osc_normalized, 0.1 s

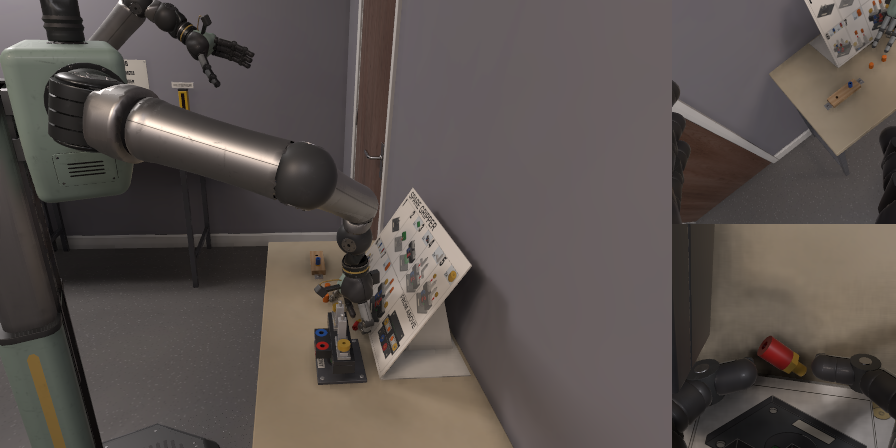R 547 -293 12, 10 2 -99, 9 100 2, 32, tips 0 -26 129, 23 101 131, 0 24 131, -23 103 129. L 449 308 527, 61 -56 -57, -79 -48 -38, 126, tips 0 76 145, 23 -74 147, 0 -74 147, -23 -74 147. Camera 76 -1025 657, 44 80 -41, 88 -47 3

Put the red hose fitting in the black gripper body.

[-0.001, 0.001, -0.017, 0.000, 0.000, 0.000, 0.49, 0.000, 0.000, 0.000, 0.000, 0.000, 0.000, 0.000, 0.000, 0.000, 0.000, 0.000, 0.000, 0.000, 0.000, 0.000, 0.000, 0.000, 0.000, -1.00, 0.000, 0.000, 0.000, 0.000, 0.000, 0.000, 0.000, 0.000, 0.000, 0.000, 0.000, 0.000]
